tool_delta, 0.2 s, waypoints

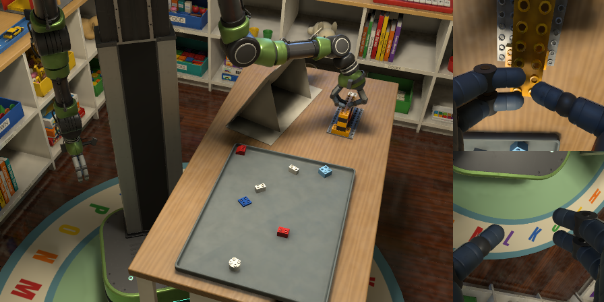R -520 1362 1438, 16 92 -35, 40 -39 -83, 45, tips 0 -32 145, 12 30 147, -12 30 147. L 433 1096 1513, 0 100 0, 93 0 -38, 5, tips 0 11 127, 12 -11 129, -12 -11 129. Base. Camera 1989, 1 65 76, 100 -1 0

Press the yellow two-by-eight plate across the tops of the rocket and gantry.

R500500500499500500501t500499500i500500500m500500500 L489498503500500500497t500497499i500502499m500502499 B500500500
